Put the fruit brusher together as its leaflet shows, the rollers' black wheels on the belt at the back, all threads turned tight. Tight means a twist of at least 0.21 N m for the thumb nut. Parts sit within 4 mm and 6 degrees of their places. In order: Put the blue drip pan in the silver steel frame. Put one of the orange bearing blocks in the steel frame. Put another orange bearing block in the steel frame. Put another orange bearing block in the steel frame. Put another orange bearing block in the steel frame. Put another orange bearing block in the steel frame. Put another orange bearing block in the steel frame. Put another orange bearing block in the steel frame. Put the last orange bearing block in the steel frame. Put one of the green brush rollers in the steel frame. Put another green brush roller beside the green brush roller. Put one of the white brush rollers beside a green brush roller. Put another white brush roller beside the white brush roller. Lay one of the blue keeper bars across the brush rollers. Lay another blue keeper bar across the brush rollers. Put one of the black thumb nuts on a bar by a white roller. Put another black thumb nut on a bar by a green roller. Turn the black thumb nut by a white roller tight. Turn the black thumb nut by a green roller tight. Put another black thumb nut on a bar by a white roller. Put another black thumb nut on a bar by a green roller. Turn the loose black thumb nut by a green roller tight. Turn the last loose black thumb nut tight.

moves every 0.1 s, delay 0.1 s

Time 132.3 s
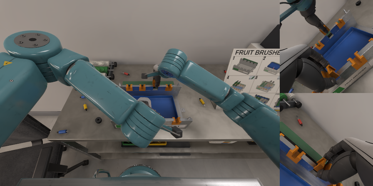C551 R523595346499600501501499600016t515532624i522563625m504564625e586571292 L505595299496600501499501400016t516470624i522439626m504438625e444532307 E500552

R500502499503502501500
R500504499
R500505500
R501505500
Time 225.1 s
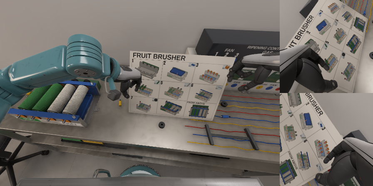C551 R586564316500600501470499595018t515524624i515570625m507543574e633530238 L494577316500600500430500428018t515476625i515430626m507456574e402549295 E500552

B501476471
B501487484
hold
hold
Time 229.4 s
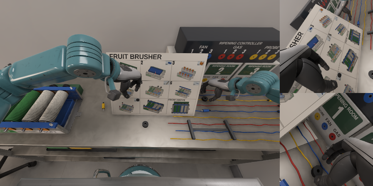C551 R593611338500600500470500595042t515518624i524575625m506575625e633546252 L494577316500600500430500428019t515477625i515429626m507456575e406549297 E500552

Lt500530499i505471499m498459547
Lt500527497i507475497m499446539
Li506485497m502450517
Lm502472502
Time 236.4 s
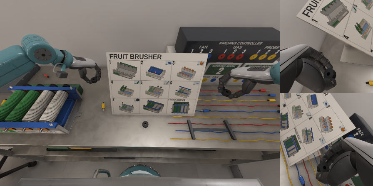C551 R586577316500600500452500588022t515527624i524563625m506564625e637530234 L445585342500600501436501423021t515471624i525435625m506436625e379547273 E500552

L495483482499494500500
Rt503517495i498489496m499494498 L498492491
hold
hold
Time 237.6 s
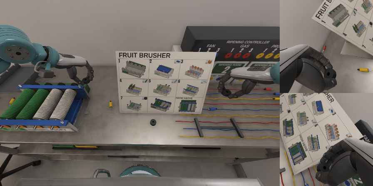C551 R586577316500600500452500588021t516527624i524563625m505564625e636531234 L443577334500600500444500417021t516471624i525435625m506436625e375543268 E500552

B486555499
B485560499
Rt501517495 B484563499
B484564500
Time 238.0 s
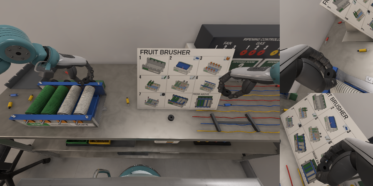C551 R586577316500600500452500588021t516527624i524563625m505564625e637530234 L443577334500600500444500417021t516471624i525435625m506436625e375543268 E500552

B484564500
B484563499
B485561499
B485558499
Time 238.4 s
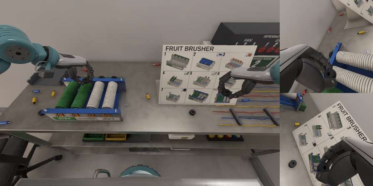C551 R586577316500600500452500588021t516527624i524563625m505564625e637530234 L443577334500600500444500417021t516471624i525435625m506436625e375543268 E500552

B486554499
B488548500
B490540500
Rt500516495 B492533500
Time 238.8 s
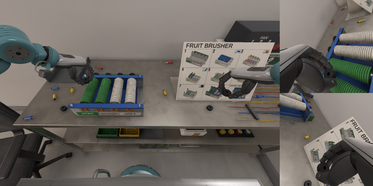C551 R586577316500600500452500588021t516527624i524563625m505564625e635531234 L443577334500600500444500417021t516471624i525435625m506436625e373544267 E500552

B494525499
B496516499
B498507500
hold
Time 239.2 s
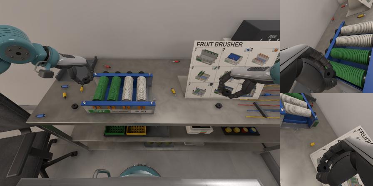C551 R586576316500600500452500588021t515527624i524563625m505564625e637531234 L443577334500600500444500417021t516471624i525435625m506436625e376544268 E500552

hold
hold
hold
hold
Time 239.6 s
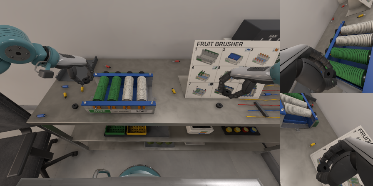C551 R586577316500600500452500588021t515527624i524563625m505564625e637531234 L443577334500600500444500417021t516471624i525435625m506436625e375543268 E500552

hold
R490501507500499500500
R477502515500497500500
R465504525500495501500
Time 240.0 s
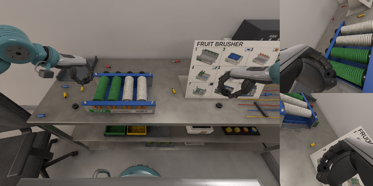C551 R584577317500600500452500588021t515527624i524563625m505564625e637532236 L443577334500600500444500417021t516471624i525435625m506436625e375544268 E500552

R456505530500494501500
R452504533500494501500 Lt501482495i497511497m500508497
R451504533500494501500
R450505533499494501500e469517554
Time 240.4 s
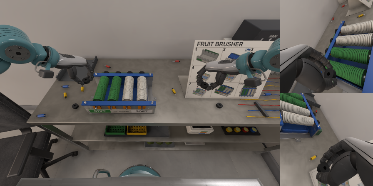C551 R567579329499600500445499583021t515527624i524563625m505564625e631542258 L443577334500600500444500417021t516472624i524435625m506436625e375543268 E500552

R450505533500493501500e465512550
R451504534500493501500
R451505533500493501500
R450505533500494501500
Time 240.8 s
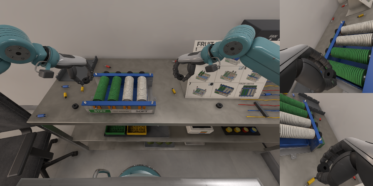C551 R546581344497600498437500578021t515527624i524563625m505564625e616549281 L443577334500600500444500417021t515472624i523435625m506436625e375543268 E500552

R451505534501494501500
R453507532501494501500t503517496
R457510529500494501500
R471516520500496501500
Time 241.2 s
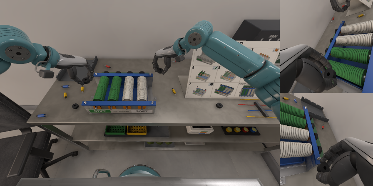C551 R527583356497600497431500572021t515527624i524563625m505564625e596551296 L443577334500600500444500417021t515472624i523435625m506436625e375544268 E500552

R486520510501498501500
R497514504
R500505501
hold
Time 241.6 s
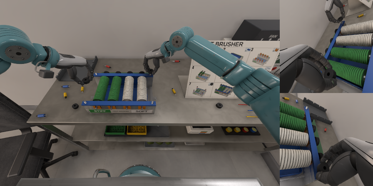C551 R516589363496600496427500568021t516527624i524563625m505564625e586553299 L443577334500600500444500417021t515472624i523435625m506436625e375544268 E500552

hold
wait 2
R501500500
hold
R501500500
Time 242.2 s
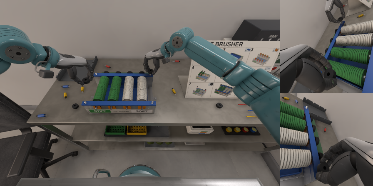C551 R516590364496600497427499568021t516527624i524563625m505564625e587553299 L443577334500600500444500417021t515472624i523435625m506436625e375544268 E500552

hold
hold
Rt501517495m501495499
R499500501500500499500
R498500502501500497500
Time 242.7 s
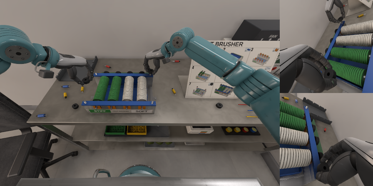C551 R516590364496600497427499568021t516527624i524563625m505564625e587553299 L443577334500600500444500417021t515472624i523435625m506436625e375544268 E500552

R498501503501500497500
R498503501
R499505500
R500505500 Lt500482495i499510497
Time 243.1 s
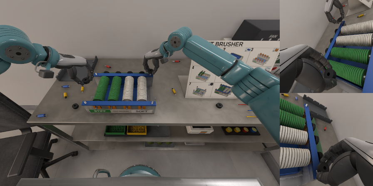C551 R516590365499600498427501568022t515527624i524563625m506564625e585553300 L443577334500600500444500417021t515472624i523435625m506436625e375544268 E500552

R500505500
R500505500
R500504500
hold
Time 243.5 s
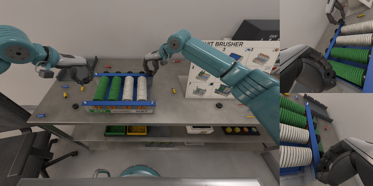C551 R516593365499600498427501568022t515527624i524563625m506564625e585554300 L443577334500600500444500417021t514472624i524435625m506436625e375544268 E500552

hold
Rt501509498i499495499m500497499
Rt500499500i500499500m500499500 Lt503482495
Ri500501500m500501500
Rt500499500i500502500m500502500
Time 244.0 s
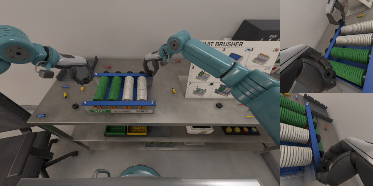C551 R516593365499600498427500568023t515526624i524564625m506565625e585554300 L443577334500600500444500417021t514472624i524435625m506436625e375544268 E500552

Rt500499500i500502500m500503500
Rt500498500i500503500m500503500
Rt500495500i500506500m500507500
Rt500496500i500506500m500505500
Rt501498500
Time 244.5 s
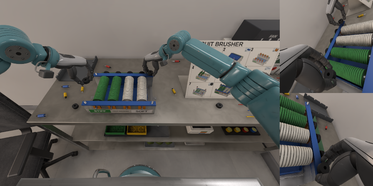C551 R516593365499600498427501568033t514522624i524569625m506571625e585554300 L443577334500600500444500417021t515472624i524435625m506436625e375544268 E500552

hold
R495498500502500501500e502498500
R488495499506500504500e503501499
R484495501508500506500e501504498
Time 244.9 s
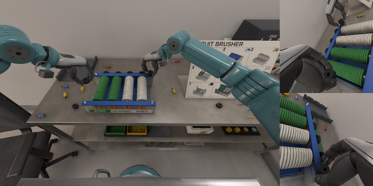C551 R514593365498600500427498568037t515521624i524572625m506572625e585554300 L443577334500600500444500417021t515472624i524435625m506436625e375543268 E500552

R483497505506500505500t500502500
R486499510503500503500
R491499516t499507499
R500499518501500501500t497508499
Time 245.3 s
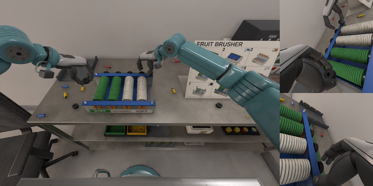C551 R508592367492599507427489568041t518517625i524572625m506572625e583555300 L443577334500600500444500417021t515472624i524435625m506436625e375544268 E500552

R509500518t494507499
R516501513t493503500
R519502506t493499500
R519502497t495496501
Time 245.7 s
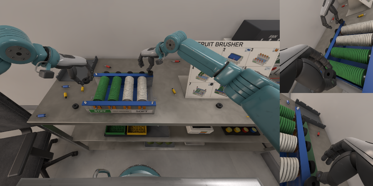C551 R511591373491599508428488568029t516529623i524572625m506572625e581554301 L443577334500600500444500417021t515472624i524435625m506436625e375544268 E500552

R516502489t497493501
R509501485t499493501
R501501483t502492501
R493501484t504493501
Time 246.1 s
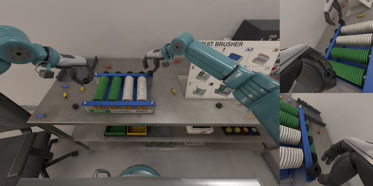C551 R516592369491599508428488568033t510524624i524572625m506572625e587555298 L443577334500600500444500417021t515472624i524435625m506436625e375544268 E500552

R486500488t505495501
R482500495t506498501
R482500503t506502500
R485500510t506505500 Lt503482495i498510497
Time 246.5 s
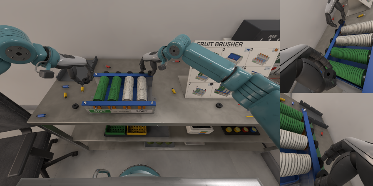C551 R511592365491599508428488568044t513514625i524572625m506572625e587557298 L443577334500600500444500417021t515472624i524435625m506436625e375544268 E500552

R491500516t503508499
R499500518t500510499
R507500518t496510499
R515500515
